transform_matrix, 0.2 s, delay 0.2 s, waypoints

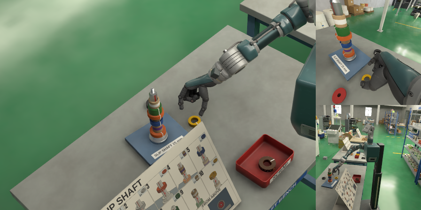R 491 -83 73, -2 51 -86, 100 2 -1, 37, tips 15 11 124, 14 83 125, 6 43 74, -10 40 66, -22 39 60. Base. Camera -86 976 1396, 38 -57 -73, -87 -48 -8
matrix: -0.010 1.000 -0.018 0.491 0.862 0.018 0.506 -0.083 0.506 -0.011 -0.862 0.073; gripper: 0.037; thumb: 0.015 0.011 0.124; index: 0.014 0.083 0.125; middle: 0.006 0.043 0.074; ring: -0.010 0.040 0.066; little: -0.022 0.039 0.060
base: 0.000 0.000 0.000

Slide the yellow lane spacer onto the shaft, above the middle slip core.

matrix: -0.005 1.000 -0.015 0.483 0.862 0.012 0.506 -0.090 0.506 -0.010 -0.862 0.058; little: -0.021 0.039 0.059
base: 0.000 0.000 0.001
